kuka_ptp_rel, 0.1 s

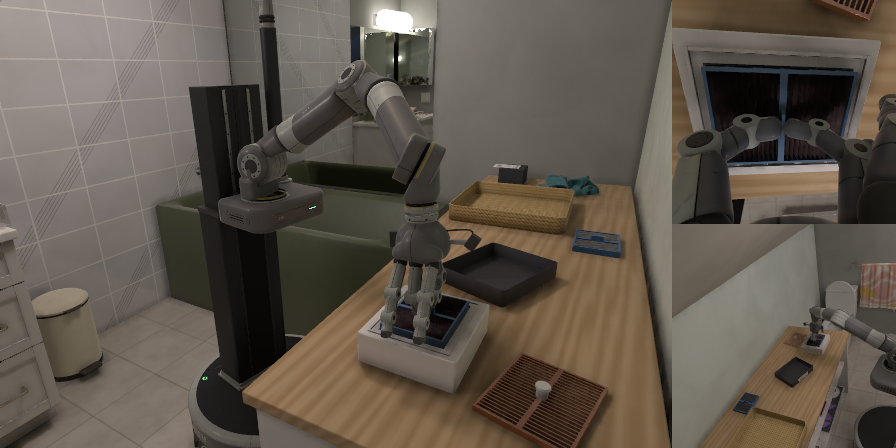R joints -19 54 -53 80 27 70 21, 724 -151 83, 13 -6 -99, 17 -98 8, 0, tips 0 -14 158, 30 111 168, 0 10 160, -30 109 169. Torso joints 685. Base. Camera 1095 -786 509, -65 69 -33, 73 68 -3

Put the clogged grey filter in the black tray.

PTP_REL {A1 -1.13, A2 -0.69, A3 -0.73, A4 0.03, A5 -0.90, A6 0.89, A7 1.63}
SET_index({index_x 0.0, index_y -3.0, index_z 2.0})
